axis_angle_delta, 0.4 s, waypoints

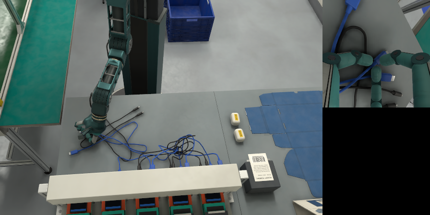R 453 -30 8, 13 -51 -85, -74 -63 26, 14, tips 0 -16 137, 14 8 137, -12 7 135. Base. Camera 838 427 1086, -50 -15 -85, -35 94 4

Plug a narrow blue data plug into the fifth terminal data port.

position: -0.2 -0.4 -0.6; rotation: -0.76 -0.50 0.41 0.4; gripper: 0.1; thumb: 0.0 0.8 0.0; index: -0.8 -0.5 0.0; middle: 0.4 -0.2 0.2
base: 0.0 0.0 0.0
